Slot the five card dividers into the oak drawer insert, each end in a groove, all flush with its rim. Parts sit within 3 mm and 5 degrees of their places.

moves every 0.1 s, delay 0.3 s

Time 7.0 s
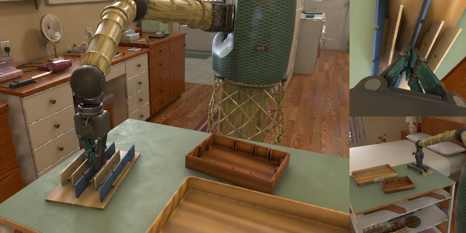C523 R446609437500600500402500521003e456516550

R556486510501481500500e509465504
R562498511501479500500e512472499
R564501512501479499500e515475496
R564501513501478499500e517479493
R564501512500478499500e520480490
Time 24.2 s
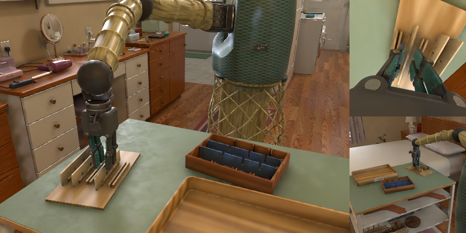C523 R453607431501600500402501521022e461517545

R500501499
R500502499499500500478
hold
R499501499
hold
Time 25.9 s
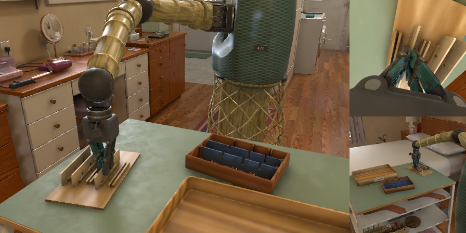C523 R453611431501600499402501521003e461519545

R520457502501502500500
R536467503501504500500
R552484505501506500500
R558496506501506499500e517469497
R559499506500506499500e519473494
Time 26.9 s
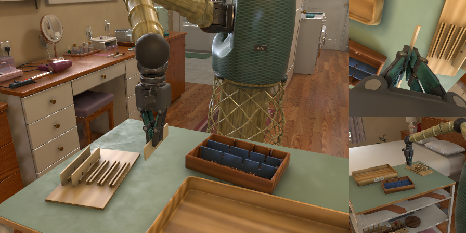C523 R491591435500600499406500534003e465497548

R559501507501506500500e541480482
R560501506500506500500e544481481
R560503506500506499500e546483481
R557508506500506499500e547488480
R550515506500506500500e546493480
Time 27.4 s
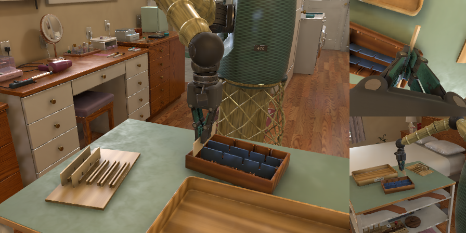C523 R524591439499600500411500546003e476490543

R534522504
R516522502500501499500
R505515501
hold
hold
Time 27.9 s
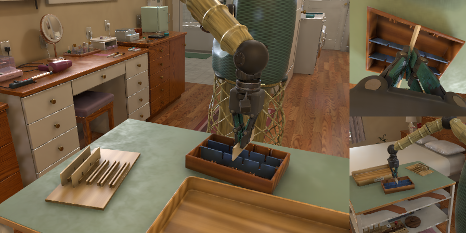C523 R550597441499600500415499553003e491487535

hold
hold
hold
R498501500
R497501500
hold
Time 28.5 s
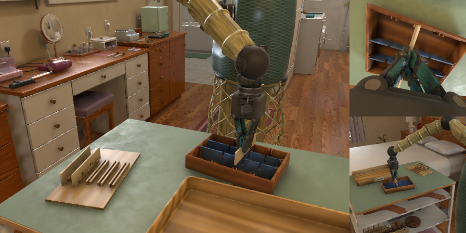C523 R551600441500600500415500553003e492488534

hold
hold
R500502500500501500500
R501504500
R501507499
R500511499
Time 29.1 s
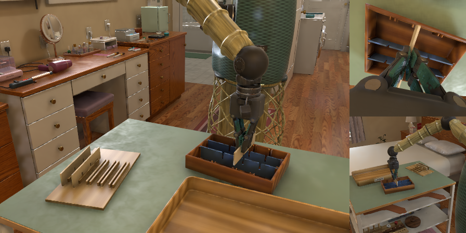C523 R550600441500600500415500553003e492488534

R499516500
R499519500
R499519500e518506490
R499517501e517506490
R499513501
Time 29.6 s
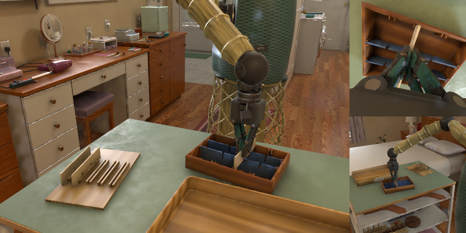C523 R551604441500600500416500554003e493490533

R499508500
hold
hold
hold
hold
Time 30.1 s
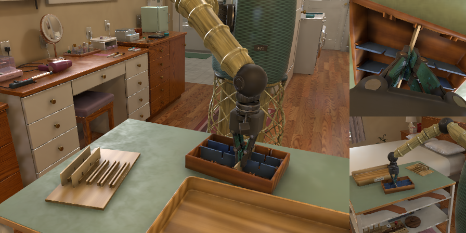C523 R551612441500600500416500554003e493495531

R500501500
hold
R500501500
hold
hold
R500501501500500500516
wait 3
R498494499
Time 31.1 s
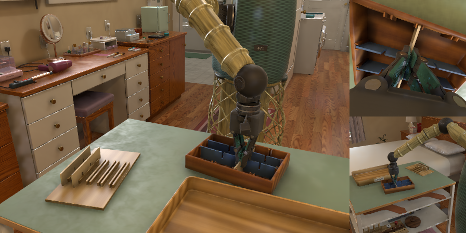C523 R551612441500600500416500554004e493495531

R498480499
R489469499e508480505
R472465499500498499500e497481510
R454473498500496499500e488486512
R443486497500495500500e485494510
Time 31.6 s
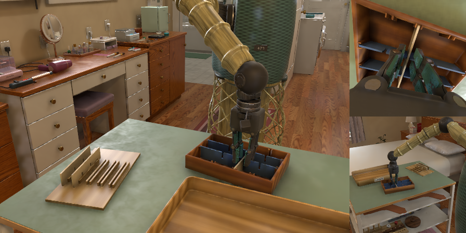C523 R551608441500600500416500554022e493492532

R437497497501495500500e484501509
R436501497501495500500e486503508
R435501497500495500500e486503508
R436501497500495500500e487503507
R436502498500495500500e489503506
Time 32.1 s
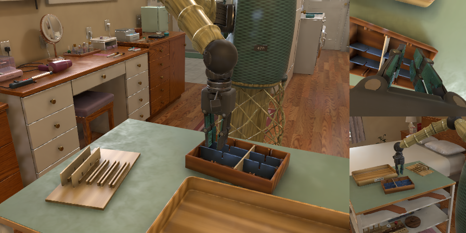C523 R527596440500600499412501548022e478490541

R437502497500495501500e491503506
R437502497500495501500e492504505
R436501497500494500500e493503505
R437502497500494500500e495503503
R437502497500495501500e496504502
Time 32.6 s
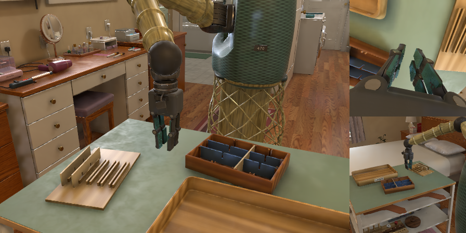C523 R493596439501600500408501540022e464497549

R438502496500495501500e498505500
R437502497500495500500e499506499
R438503496500495500500e502507496
R439506496500495501500e504509494
R449512497500496501500
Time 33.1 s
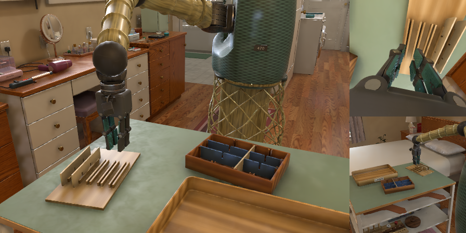C523 R458596438501600500405500530022e455506553

R465518497500497501500
R482516497
R494509497
hold
hold
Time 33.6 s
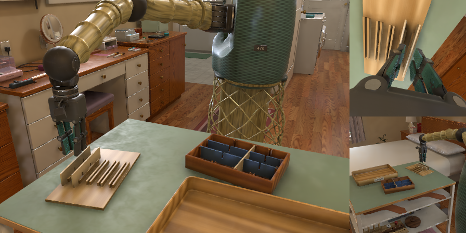C523 R430600437501600500402501522022e455519550

hold
hold
hold
R499502497
hold
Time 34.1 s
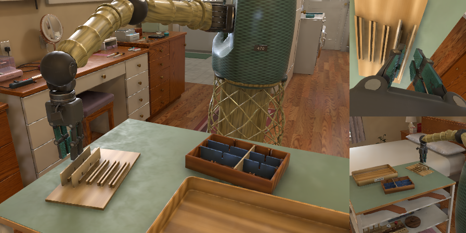C523 R429602437500600500402500522022e456520549

hold
R499501498
hold
R499503498
R499511498500499499500
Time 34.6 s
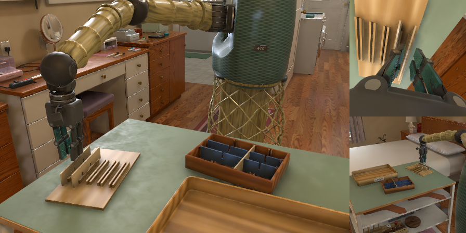C523 R429602436500600500402500522022e456521549

R499520499
R500523499
R500521499
R499512498
hold
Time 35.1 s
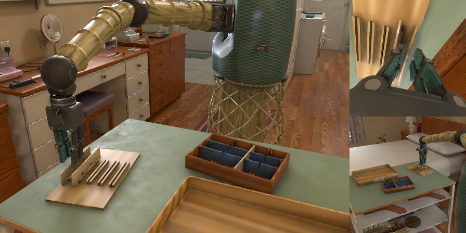C523 R429606436501600500402501521022e457523548

hold
R499502499500500500478
hold
hold
R499501498
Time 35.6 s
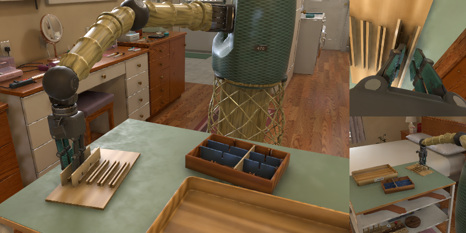C523 R429611436501600500402501521022e457525547

hold
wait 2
R499489498
R500475499
R507460500500501499500e498458510
R518457501500502499500e497455512
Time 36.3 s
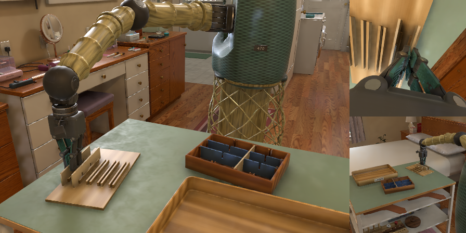C523 R429611436500600500402500521003e457525547

R535467503500503500500e499452511
R550483505500504500500e502455509
R556495506501505499500e507462506
R558499507501506499500e511466502
R557501508501506499500e513469499
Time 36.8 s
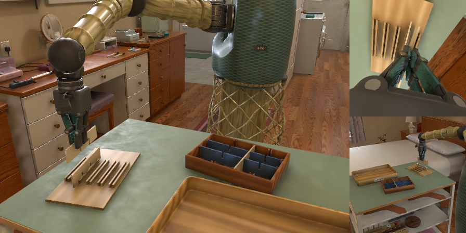C523 R438592437500600499403500524003e454511553

R559502507500506499500e517470495
R559501506500506499500e521471492
R560501507501505499500e525473489
R559501507501505499500e527475487
R558502507500506499500e530476485
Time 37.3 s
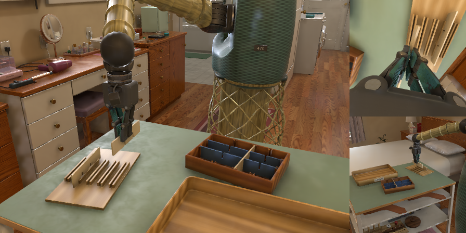C523 R469591441500600500406500534003e455499555

R559501507500506499500e533476484
R559501507500505499500e536477482
R558501507500505500500e539478480
R558503507500506500500e541480479
R554509507501505499500e542485478
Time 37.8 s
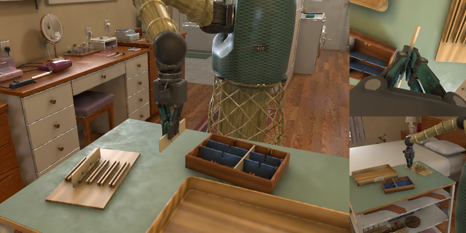C523 R502591445500600500410500544003e464490552

R549515506501504499500e542490478
R533521504500503499500e536497479
R517522502500502499500e527501483
R504515501
hold
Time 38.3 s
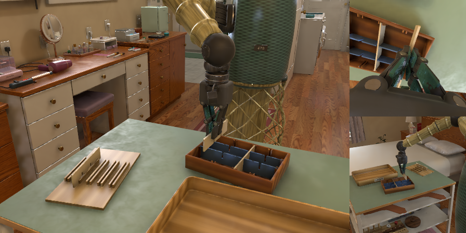C523 R532594449499600500415499552003e477484544

hold
hold
hold
hold
R498501500
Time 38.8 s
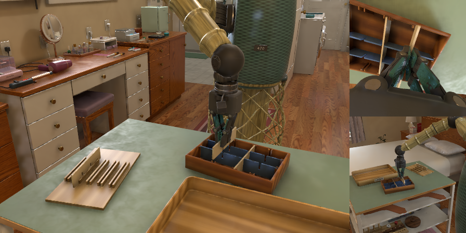C523 R537600450500600500416500554003e480487542

R498500501
hold
hold
hold
R500503500
R501505500
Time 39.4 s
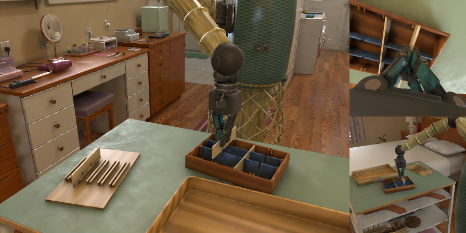C523 R537600450500600500416500554003e479486542

R501508500
R500511500
R499516500
R499519500
R499520500499500500500
R499518500e517503489
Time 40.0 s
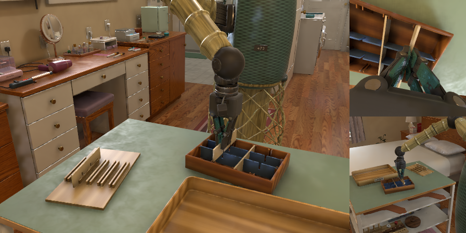C523 R537602450500600500416500554003e480487541

R499513501
R499508500
hold
hold
R499502500500500500516
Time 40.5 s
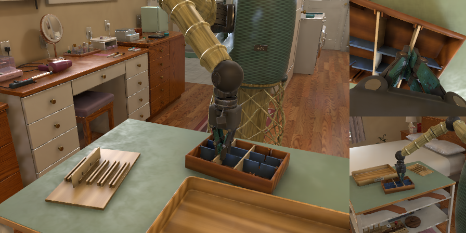C523 R537611450500600500416500554003e481492539

hold
hold
hold
R499493500
R499479499
